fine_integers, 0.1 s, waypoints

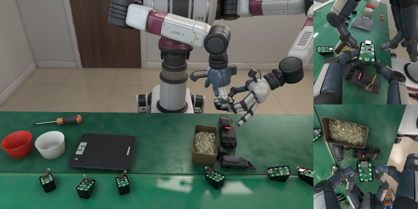R 540 130 180, -6 20 -98, -99 -10 4, 56, tips 0 -38 134, 23 98 133, 0 36 136, -23 98 133. L 537 168 161, 9 -82 -56, -99 -15 7, 29, tips 0 24 144, 23 -23 146, 0 -23 146, -23 -78 145. Camera 1249 -93 655, -82 0 -57, -1 100 1
54007,13036,18025,-22356,20375,2713,5581,0,-3771,13423,2303,9779,13349,0,3580,13602,-2303,9810,13312,53705,16818,16061,17856,-14726,8771,2913,0,2405,14427,2303,-2316,14586,0,-2278,14575,-2303,-7767,14493

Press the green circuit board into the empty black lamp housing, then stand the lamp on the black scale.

54161,12876,18825,-22357,20378,2715,5531,0,-3773,13395,2303,10179,12949,0,3519,13601,-2303,10246,12893,53734,16797,16074,17858,-14726,8770,1485,0,412,13728,2303,-577,14007,0,-587,14080,-2303,-7777,14485
